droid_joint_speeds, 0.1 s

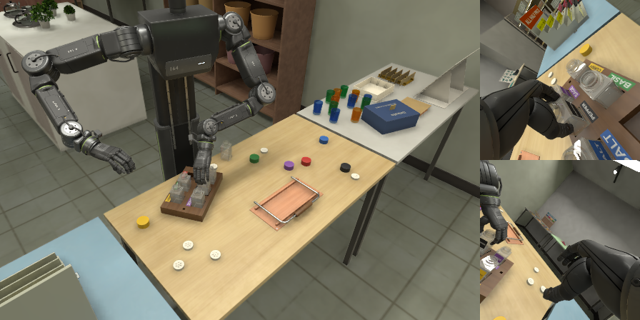R joints -59 72 29 110 -21 25 79, 399 -361 252, 39 32 -87, 66 56 50, 55, tips 13 6 105, 18 73 106, 3 73 105, -10 73 102, -23 75 92. L joints 37 16 -87 98 3 -58 45, 393 -88 95, 15 4 -99, -69 72 -8, 38, tips 12 -14 104, 17 -65 105, 3 -65 105, -11 -64 102, -23 -60 92. Torso joints 894. Base. Camera 1330 -464 970, -68 40 -61, 49 87 2

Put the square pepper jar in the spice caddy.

[-0.01, 0.00, 0.01, 0.00, 0.00, 0.00, 0.00, 0.32, 0.000, 0.000, 0.000, 0.000, 0.000, 0.000, 0.000, 0.000, 0.000, 0.000, 0.000, 0.000, 0.000, 0.000, 0.000, 0.07, -0.03, 0.04, -0.15, 0.33, 0.08, -0.13, 0.72, 0.000, 0.000, 0.000, 0.000, 0.000, 0.000, 0.000, 0.000, 0.000, 0.000, 0.000, 0.000, 0.000, 0.000, 0.000, 0.000, 0.000, 0.000, 0.00]
